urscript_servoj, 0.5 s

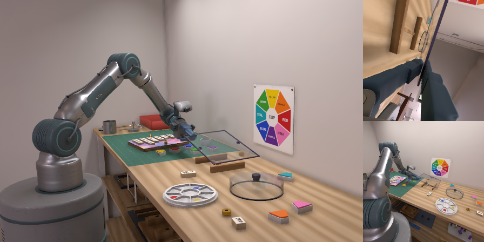R joints -25 49 88 -61 98 -127, 582 23 113, -3 -97 -23, -1 -23 97, 3. Torso joints 56. Base. Camera -107 -1209 414, 45 88 -16, 88 -46 -3
servoj([-0.4416, 0.8513, 1.5408, -1.0622, 1.7040, -2.2202])
rq_move(245)
set_torso([0.056])
set_base([0.000, 0.000, 0.0000])

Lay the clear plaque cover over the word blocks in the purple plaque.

servoj([-0.6777, 0.6473, 1.9066, -1.3125, 1.5007, -2.1414])
rq_move(254)
set_base([0.000, 0.000, -0.0001])
